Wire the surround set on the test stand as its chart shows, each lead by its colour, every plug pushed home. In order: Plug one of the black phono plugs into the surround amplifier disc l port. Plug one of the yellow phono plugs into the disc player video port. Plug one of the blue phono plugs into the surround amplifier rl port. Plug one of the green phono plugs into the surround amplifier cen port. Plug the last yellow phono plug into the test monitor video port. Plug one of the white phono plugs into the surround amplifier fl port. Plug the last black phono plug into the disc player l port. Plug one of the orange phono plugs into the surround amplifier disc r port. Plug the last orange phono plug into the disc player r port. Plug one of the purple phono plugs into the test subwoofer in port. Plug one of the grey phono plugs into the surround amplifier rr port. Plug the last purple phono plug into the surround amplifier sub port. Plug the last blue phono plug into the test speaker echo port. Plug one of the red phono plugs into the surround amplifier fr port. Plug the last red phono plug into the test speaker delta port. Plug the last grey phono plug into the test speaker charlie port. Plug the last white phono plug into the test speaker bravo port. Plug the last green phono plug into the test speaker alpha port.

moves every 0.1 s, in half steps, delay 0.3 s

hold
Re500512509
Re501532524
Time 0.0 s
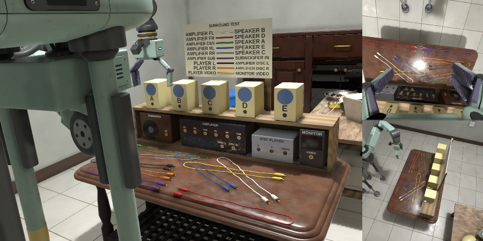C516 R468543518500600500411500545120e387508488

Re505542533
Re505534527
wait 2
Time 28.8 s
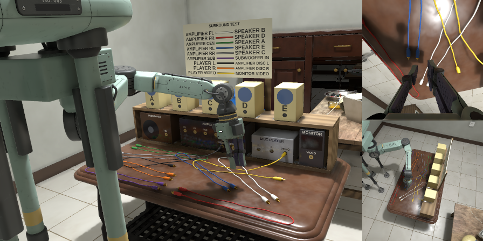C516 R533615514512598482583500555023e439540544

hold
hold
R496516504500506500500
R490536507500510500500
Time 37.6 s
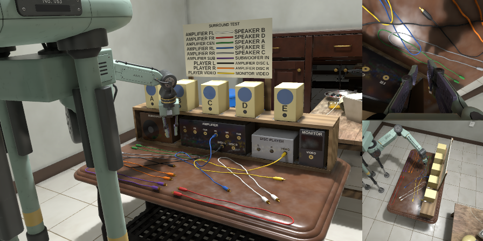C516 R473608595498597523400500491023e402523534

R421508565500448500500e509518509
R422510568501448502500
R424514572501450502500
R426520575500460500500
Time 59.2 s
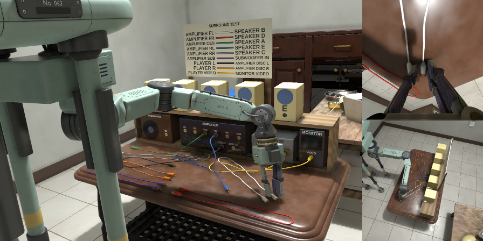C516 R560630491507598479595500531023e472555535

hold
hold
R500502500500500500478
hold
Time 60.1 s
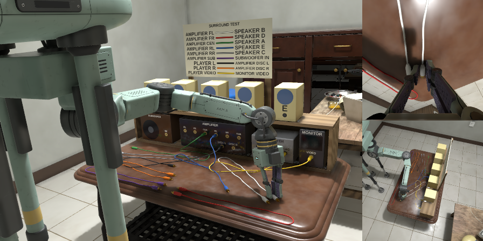C516 R560632491507598479595499531012e472556535

hold
R499492498
R500474500
R496448506
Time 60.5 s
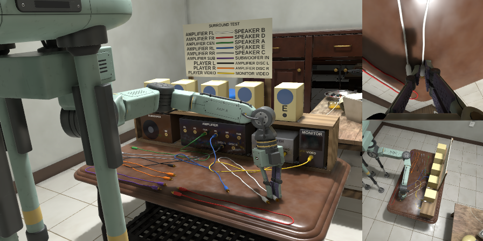C516 R560632491507598479595500531010e472556535

R488422515501498502500e485456510
R473418536501488502500e462452517
R453434562498474501500e430464526
R437454583497460499500e405472530
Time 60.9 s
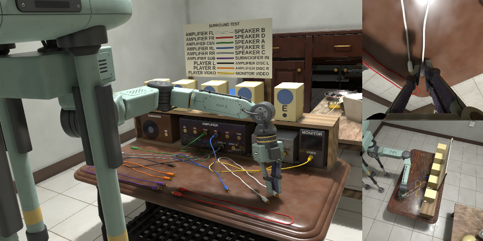C516 R560628491507598479595500531010e471553536

R431474586498450501500e396478525
R434486583498446501500e405484516
R434490583500444500500e403484511
R432496583500442500500e406484505
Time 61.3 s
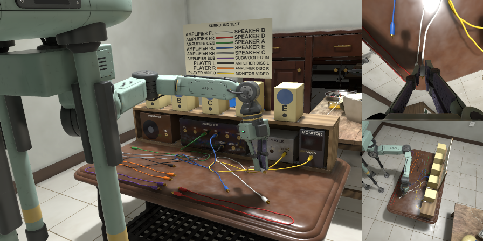C516 R550611504511597481588499548010e456544541

R434498583498442501500e412486499
R435498584500442500500e417486495
R434500583500442500500e421486490
R435500580500442500500e427488488
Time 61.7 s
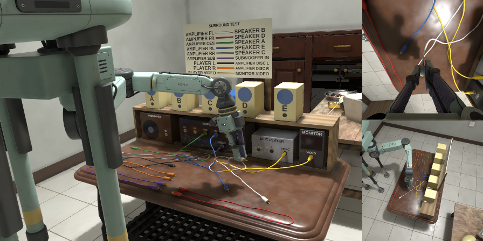C516 R535609522519597486560500580010e435541544

R433498585500442500500e432486485
R437498583500442500500
R437500583500442500500
R438500585500440500500e454490485
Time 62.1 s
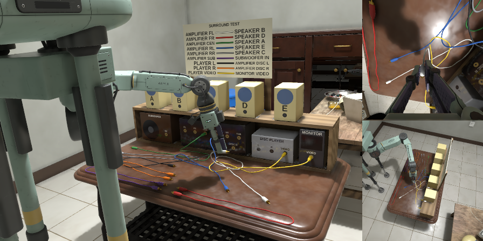C516 R521609541523597495519500598010e417538542

R438502585501440502500e461488486
R438502585503440501500e469488487
R440500586502440499500e477492489
R444500584502444499500e485492492
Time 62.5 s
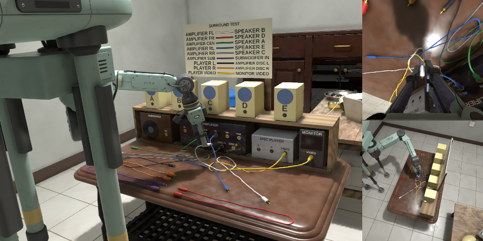C516 R508608557524597504480501598010e405536539

R442502590503446501500e491496496
R443504596503452501500e497500499
R449506599500466500500e506508504
R465508590500480500500e515514508
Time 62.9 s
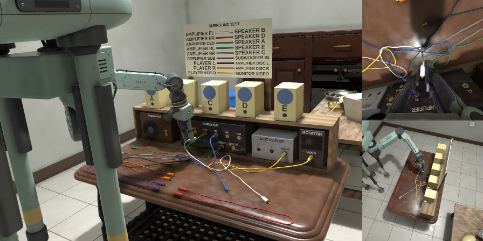C516 R494609578519597515435501576010e399534536

R492506564e523514511
R506504538
R507502514
hold
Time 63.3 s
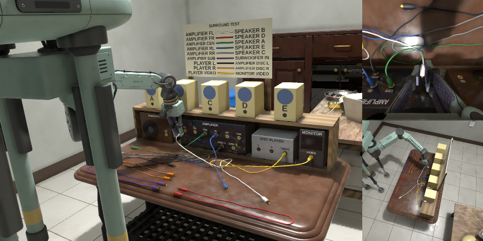C516 R483610599514597520417501555010e400536537

hold
hold
R500500500
hold
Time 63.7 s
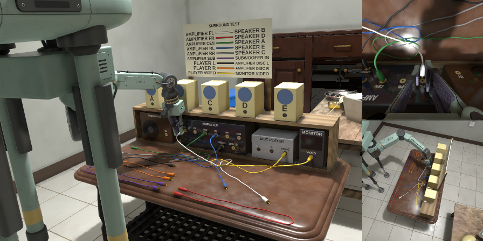C516 R484610604514597520416500555010e404538539

hold
R501500502
R502500508
R504500512
R506500508
R506500508
R507500510
